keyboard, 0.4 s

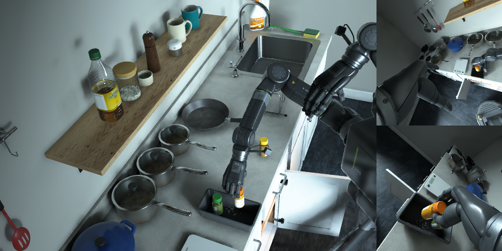R 74 1257 1034, 0 100 0, -43 0 -90, 29, tips 15 26 124, 21 69 125, 3 70 126, -12 64 122, -27 65 109. L 317 753 920, 0 100 0, 94 0 33, 96, tips 15 12 123, 21 -106 124, 4 -106 125, -13 -107 122, -28 -104 102. Camera 1439, -7 65 75, 99 10 0

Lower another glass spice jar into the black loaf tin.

R> x15 thumb 0 -1 1 middle 0 -1 0
